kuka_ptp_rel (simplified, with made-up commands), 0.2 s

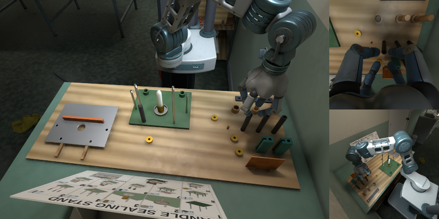R joints 9 -53 21 86 0 72 3, 519 263 1002, 0 0 -100, 75 66 0, 34, tips 0 -27 157, 26 0 157, 0 26 157, -27 0 157. Torso joints 573. Base. Camera 927 31 1500, -61 -9 -78, -7 100 -6

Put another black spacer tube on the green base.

PTP_REL {A1 0.58, A2 -0.75, A3 1.26, A4 2.42, A5 0.04, A6 -3.69, A7 0.12}
